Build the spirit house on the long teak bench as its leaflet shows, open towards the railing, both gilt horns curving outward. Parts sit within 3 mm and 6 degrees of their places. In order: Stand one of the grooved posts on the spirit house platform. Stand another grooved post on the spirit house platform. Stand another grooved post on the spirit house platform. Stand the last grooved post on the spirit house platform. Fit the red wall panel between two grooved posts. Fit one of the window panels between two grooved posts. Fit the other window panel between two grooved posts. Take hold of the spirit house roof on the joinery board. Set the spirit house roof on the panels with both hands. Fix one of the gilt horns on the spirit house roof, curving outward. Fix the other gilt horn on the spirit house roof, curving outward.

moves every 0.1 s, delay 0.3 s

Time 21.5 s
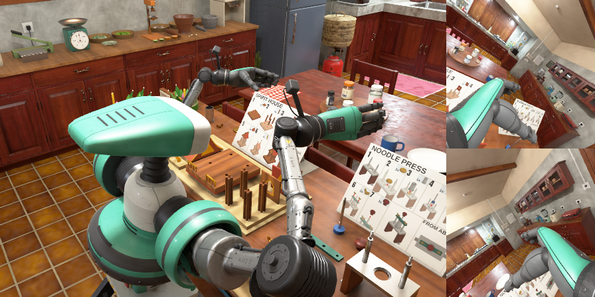C530 R581602462551521583585471455096t515488623i521606624m504606625r487607622l472604602e529620352 L538624566576518437435506424096t515512623i521394624m504394625r487393622l472396602e439687557

hold
hold
Li498500500m500512501r500507501l500501501
Li496500500m500543488r500533498l501518507
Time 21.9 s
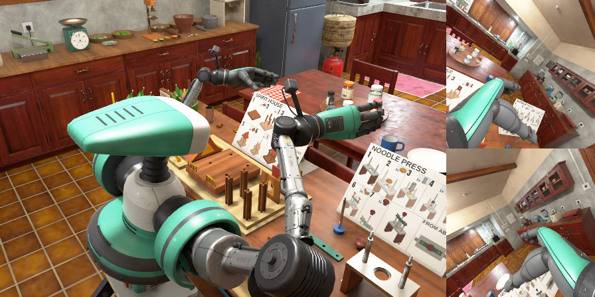C530 R581602462551521583585471455096t515488623i521606624m504606625r487607622l472604602e529620352 L538624566575518437435506424096t515512623i521394624m504394625r487393622l472396602e439687557

Li495500500m501558464r502561474l505549500
Lm502542455r502554453l507562474
Li498500500m502518467r504529453l505542454
Lm501504486r502506474l503514460
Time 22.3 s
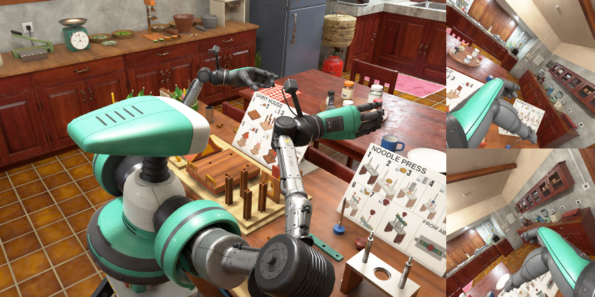C530 R581602462551521583585471455096t515488623i521606624m504606625r487607622l472604602e529620352 L537624566576518437435506424087t515512623i518395624m504426620r487417621l473408608e439687557

Lm500502493r500501491l500499483
Lm500501495r500500495l501500495
Lr500499496l501500497
L500500497503501500500r500500498l501500498
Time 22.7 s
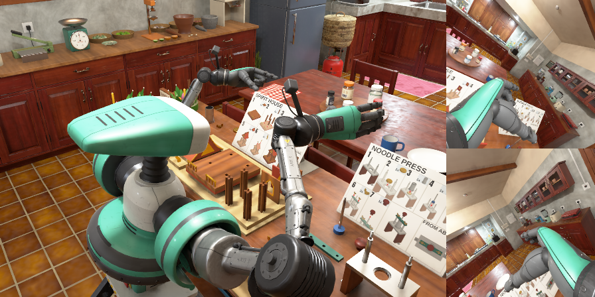C530 R581602462551521583585471455096t515488623i521606624m504606625r487607622l472604602e529620352 L537624566576518437435506424072t515512623i515395624m506456578r490460571l478461563e439687557

L501501492509502501500r500500499e496496502
L501502486516503501500e492493505
L501505480523504501500e488490506
L500510476529505502500e486488507
